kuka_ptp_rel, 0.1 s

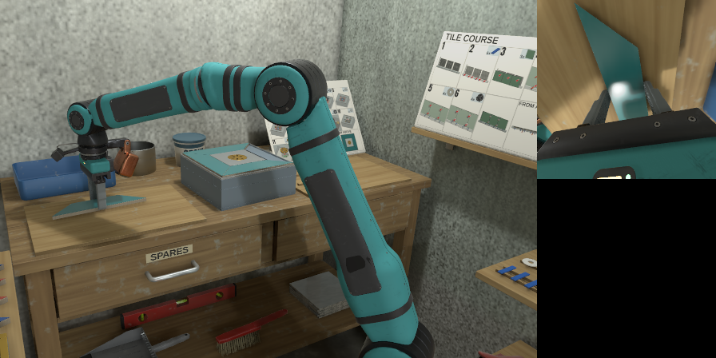R joints -33 22 84 0 73 119, 744 435 28, 0 0 -100, 100 5 0, 59. Camera -466 682 517, 79 -51 -34, -53 -85 3

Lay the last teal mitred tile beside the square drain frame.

PTP_REL {A1 0.01, A2 -0.08, A3 -0.32, A4 0.00, A5 0.40, A6 -0.01}
GRIP(48.0)
